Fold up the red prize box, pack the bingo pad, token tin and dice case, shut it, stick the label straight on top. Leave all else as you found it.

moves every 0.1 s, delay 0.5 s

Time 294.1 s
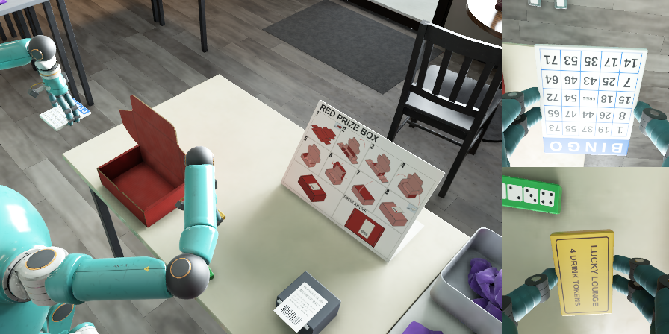C546 R473759451500600500429500570051t500464645i512533647m488533647e473713378 L355737538500600500427500569094t500559646i512448646m488448647e284703540

L509500493
L520501486
R500500500 L532503478
L540504472e542495507
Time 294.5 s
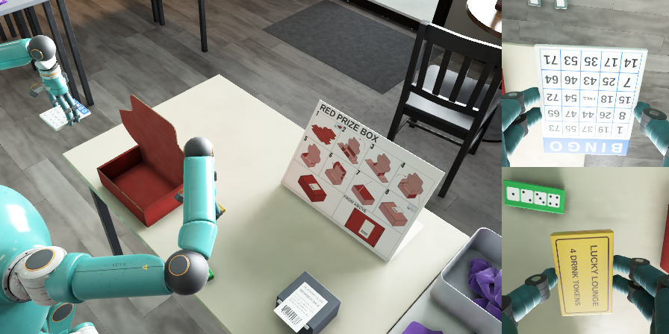C546 R473753451500600500429500570051t500464645i512533647m488533647e472711379 L355737538500600500427500569094t500559646i512448646m488448647e284703540

Re499496499 L544506469e547494505
L544506468500501499500e549495502
L543507469e548498500
L543508469e550498496
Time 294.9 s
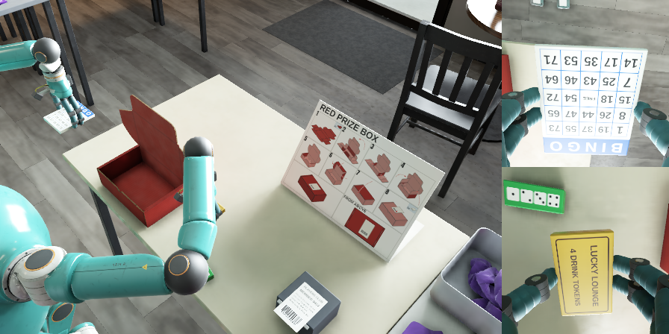C546 R473753451500600500429500570051t500464645i512533647m488533647e472711379 L360738534499600500427500569094t500559646i512448646m488448647e288703542

L544509469e549498493
L543508469
L543508469
L542509468
